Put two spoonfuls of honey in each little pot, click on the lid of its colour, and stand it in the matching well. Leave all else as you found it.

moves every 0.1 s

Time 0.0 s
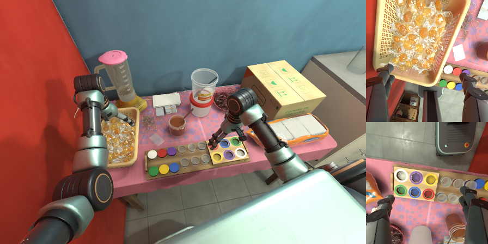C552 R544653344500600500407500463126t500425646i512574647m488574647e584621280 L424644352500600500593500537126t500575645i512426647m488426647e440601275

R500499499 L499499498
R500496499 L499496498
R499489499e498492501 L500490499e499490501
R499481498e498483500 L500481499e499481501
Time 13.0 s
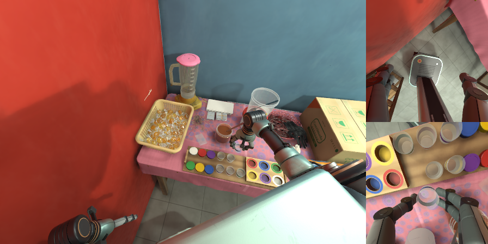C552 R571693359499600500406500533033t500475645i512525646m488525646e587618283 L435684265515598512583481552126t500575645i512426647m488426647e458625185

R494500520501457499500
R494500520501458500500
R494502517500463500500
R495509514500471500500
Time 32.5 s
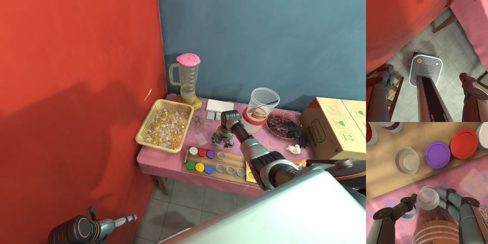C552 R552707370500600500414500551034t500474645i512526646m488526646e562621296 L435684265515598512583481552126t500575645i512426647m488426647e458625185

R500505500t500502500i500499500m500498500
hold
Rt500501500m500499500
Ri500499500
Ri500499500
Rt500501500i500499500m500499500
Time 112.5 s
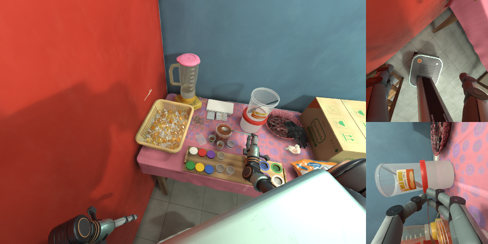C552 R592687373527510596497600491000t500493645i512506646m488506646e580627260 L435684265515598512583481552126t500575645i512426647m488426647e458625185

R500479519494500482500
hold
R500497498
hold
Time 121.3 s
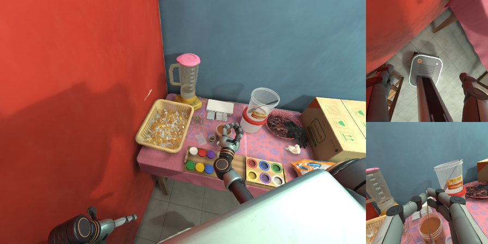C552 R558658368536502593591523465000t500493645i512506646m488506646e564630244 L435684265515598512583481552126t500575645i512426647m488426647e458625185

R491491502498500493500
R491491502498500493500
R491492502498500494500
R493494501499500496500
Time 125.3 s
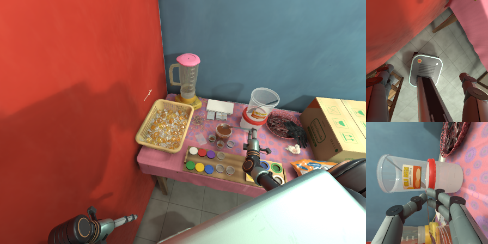C552 R592683377528510595508599487000t500493645i512506646m488506646e582626261 L435684265515598512583481552126t500575645i512426647m488426647e458625185

R499499500501500500500
hold
hold
R495492500497500490500
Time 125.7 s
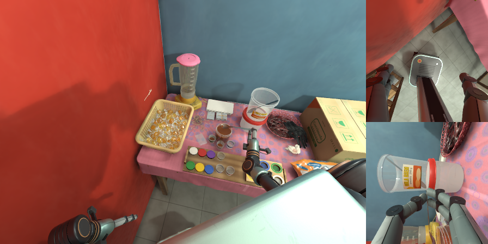C552 R592683377528510595510599487000t500493645i512506646m488506646e581626261 L435684265515598512583481552126t500575645i512426647m488426647e458625185

R487484502493500476500
R481483504492500469500
R479492505492500468500
R478500506492500471500
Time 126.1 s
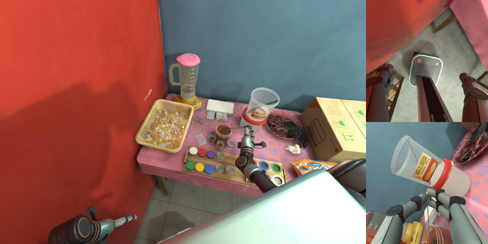C552 R584679379532508594550583476000t500493645i512506646m488506646e578627261 L435684265515598512583481552126t500575645i512426647m488426647e458625185

R478502506493500475500
R482502504495500483500
R490502501
R499502499501500503500
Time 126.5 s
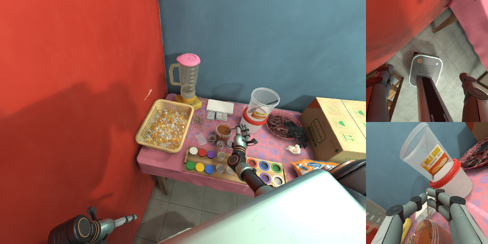C552 R578680381534507594565571471000t500493645i512506646m488506646e572629263 L435684265515598512583481552126t500575645i512426647m488426647e458625185

R510503496504500514500
R519505494507500523500
R524511492509500531500
R524514492510500535500
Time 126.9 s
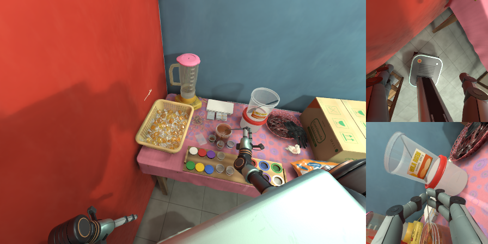C552 R586684379531509595536591480000t500493645i512506646m488506646e575628263 L435684265515598512583481552126t500575645i512426647m488426647e458625185

R518513493509500533500
R512511494508500529500
R506508492506500522500
R504505490504500515500
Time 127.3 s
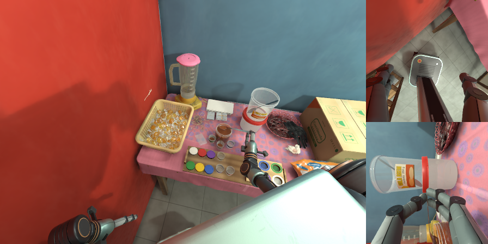C552 R590689376527510596499599490000t500493645i512506646m488506646e578627263 L435684265515598512583481552126t500575645i512426647m488426647e458625185

R503500491502500508500
R502493493
R500490495
R500489495
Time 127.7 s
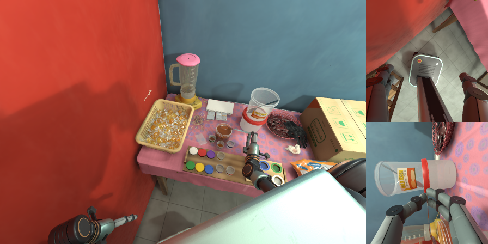C552 R591686374527510596495599491000t500493645i512506646m488506646e580626260 L435684265515598512583481552126t500575645i512426647m488426647e458625185

R500489497
R501489497
R501489498501500500500
R500489498
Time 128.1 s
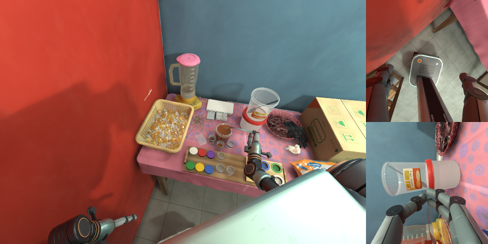C552 R592682373527510596495599491000t500493645i512506646m488506646e584625257 L435684265515598512583481552126t500575645i512426647m488426647e458625185

R500488499
R500489499
R500489499
R500489500
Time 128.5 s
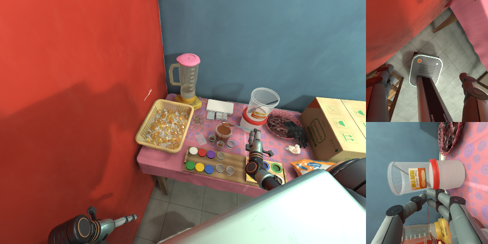C552 R592678373527510596495599491000t500493645i512506646m488506646e586624255 L435684265515598512583481552126t500575645i512426647m488426647e458625185

R500489501
R500489501
R500489502
R500489503
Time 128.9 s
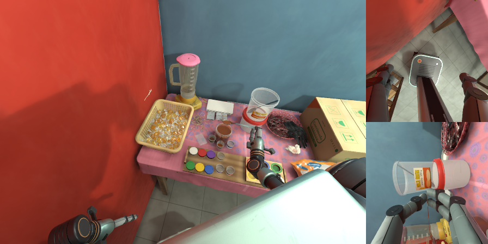C552 R592674374527510596495599491000t500493645i512506646m488506646e589622254 L435684265515598512583481552126t500575645i512426647m488426647e458625185

R500490504
R500491505
R500493506
R499494507
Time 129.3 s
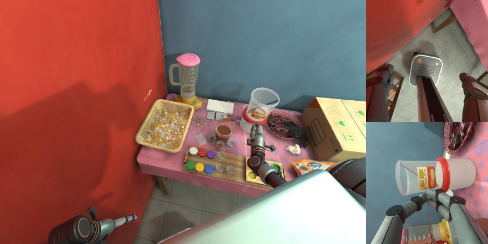C552 R592671376527510596495599491000t500493645i512506646m488506646e591621255 L435684265515598512583481552126t500575645i512426647m488426647e458625185

R499497508
R499501508
R499504507
R499506506
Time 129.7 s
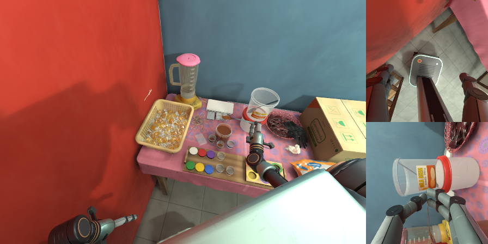C552 R592672380527510596495600492000t500493645i512506646m488506646e589622258 L435684265515598512583481552126t500575645i512426647m488426647e458625185

R499508504
R499509503
R499508502
R500508502
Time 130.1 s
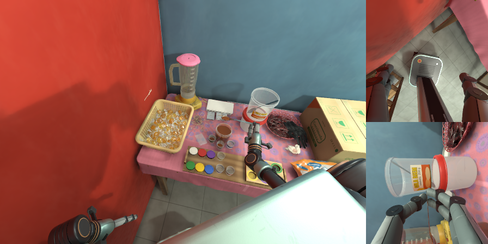C552 R592676381527510596495600492000t500493645i512506646m488506646e586624261 L435684265515598512583481552126t500575645i512426647m488426647e458625185

R500508501
R499509500
R499509500
R500509500
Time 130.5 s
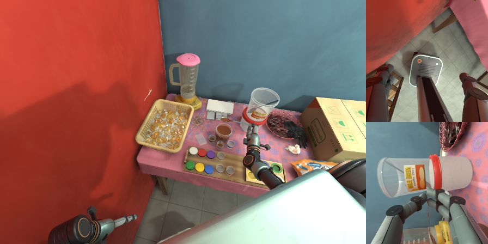C552 R592680382527510596495600492000t500493645i512506646m488506646e583625263 L435684265515598512583481552126t500575645i512426647m488426647e458625185

R500509499
R500509498
R500509498
R500509497
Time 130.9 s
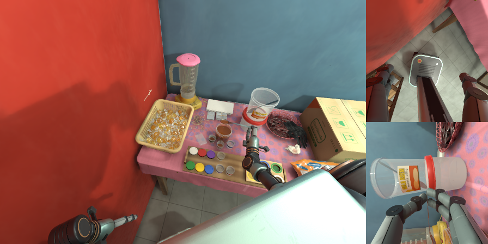C552 R592684382527510596495600491000t500493645i512506646m488506646e580626266 L435684265515598512583481552126t500575645i512426647m488426647e458625185

R499508497
R500508494
R506506485
R514504473
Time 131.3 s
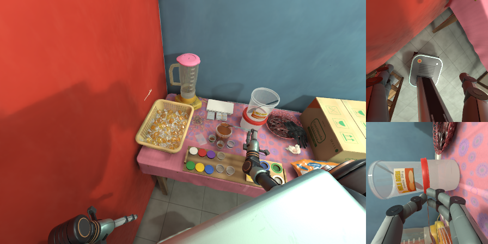C552 R593688379527510596495599491000t500493645i512506646m488506646e579627265 L435684265515598512583481552126t500575645i512426647m488426647e458625185

R523503459
R527503451
R521503461
R510499480500500498500
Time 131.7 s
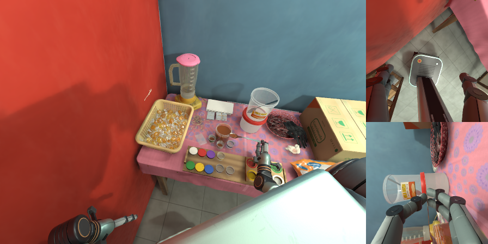C552 R602690362527510596495599491000t500493645i512506646m488506646e586624254 L434684265515598513583481552126t500575645i512426647m488426647e458625185

R502490495498500491500
R498482500495501482500
R493474502493501474500
R488470502492500469500
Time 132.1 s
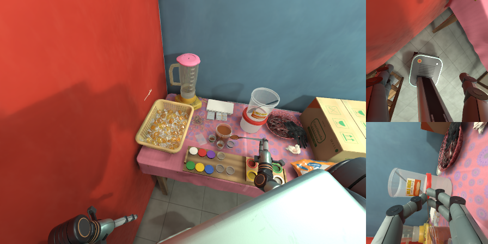C552 R601682361530509595523596483000t500493645i512506646m488506646e590621250 L435684265515598512583481552126t500575645i512426647m488426647e458625185

R482469503491500466500
R476471506490500465500
R471473508490500465500
R465474510490500464500
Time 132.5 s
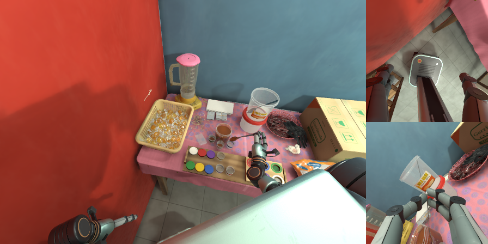C552 R591670364534507594565570471000t500493645i512506646m488506646e591621247 L435684265515598512583481552126t500575645i512426647m488426647e458625185

R461477510490500464500
R465483509492499470500
R473488507494499478500
R482489504496500485500
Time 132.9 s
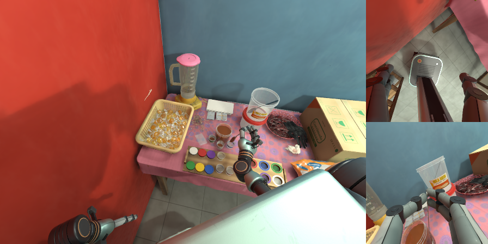C552 R578664368536504593586537465000t500493645i512506646m488506646e582625246 L435684265515598512583481552126t500575645i512426647m488426647e458625185

R489490502498500491500
R492490502498499493500
R491490502498499494500
R491490502499500494500
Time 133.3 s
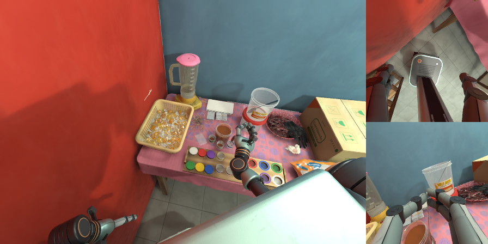C552 R574660369536503593590527465000t500493645i512506646m488506646e579626246 L435684265515598512583481552126t500575645i512426647m488426647e458625185

R491490502499500494500
R491491502498500493500
R490491502498500493500
R490491502499500494500
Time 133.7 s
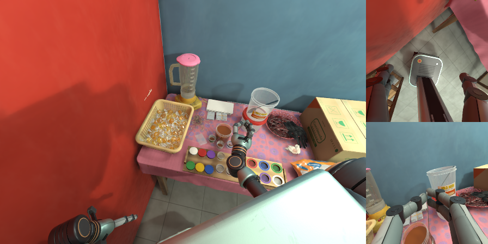C552 R570656370536501593592517464000t500493645i512506646m488506646e577627246 L435684265515598512583481552126t500575645i512426647m488426647e458625185

R492492501499500495500
R496495500499500497500
hold
hold
